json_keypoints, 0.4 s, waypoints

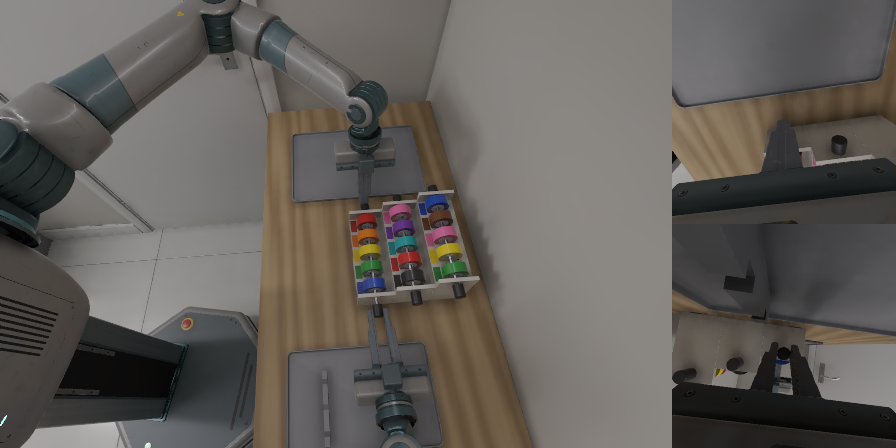R 622 171 853, -17 92 -34, -98 -18 0, 21. L 570 459 860, 4 -20 -98, 98 19 0, 0. Base. Camera 575 7 1556, -8 47 -88, 99 11 -3
{"right": {"points": [643.2, 60.3, 893.1, 642.4, 175.0, 852.4, 602.4, 167.5, 852.6]}, "left": {"points": [565.1, 482.7, 977.6, 579.9, 460.4, 860.3, 560.2, 456.6, 860.2]}, "base": [0.0, 0.0, 0.000]}

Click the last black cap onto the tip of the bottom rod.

{"right": {"points": [641.5, 70.1, 893.9, 630.6, 182.9, 853.3, 610.9, 179.2, 853.3]}, "left": {"points": [566.3, 482.9, 978.1, 579.8, 460.3, 860.6, 560.1, 456.8, 860.7]}, "base": [0.1, -0.2, 0.000]}
